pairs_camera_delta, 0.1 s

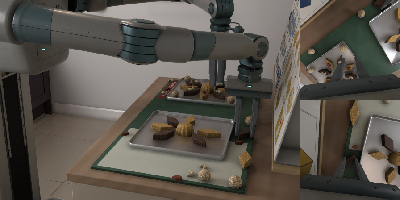R 284 95 1196, 0 94 34, -96 -9 25, 30. L 241 -68 1436, 0 94 34, -69 24 -68, 38. Base. Camera 518, 0 -94 -34

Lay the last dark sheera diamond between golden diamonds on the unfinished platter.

R: position x=+0 y=-7 z=-3 rotation rx=+0.0 ry=+0.0 rz=+0.0 grip=-2 | L: position x=+0 y=+0 z=+0 | base forward=+0 left=+0 turn_left=+0.0
